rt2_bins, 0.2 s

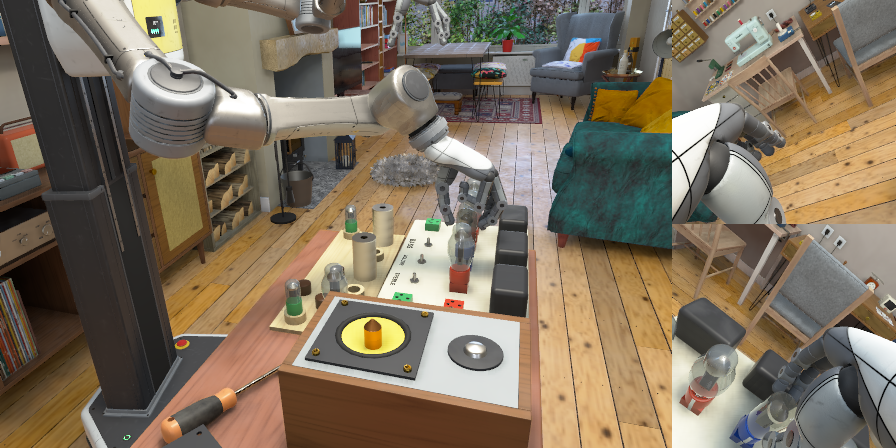R 737 -320 146, 0 0 -100, 98 -18 0, 38, tips 14 24 134, 26 78 136, 7 77 135, -11 45 62. L 678 167 397, 0 0 -100, -100 0 0, 104, tips 9 10 133, 25 -112 135, 7 -113 135, -11 -113 131. Camera 607 -1113 488, -11 91 -40, 99 9 -5

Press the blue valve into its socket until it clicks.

0 128 128 146 128 128 128 195 129 133 128 128 124 128 128 123 128 128 127 131 128 128 128 128 128 128 0 128 128 128 128 128 128 128 128 128 128 128 128
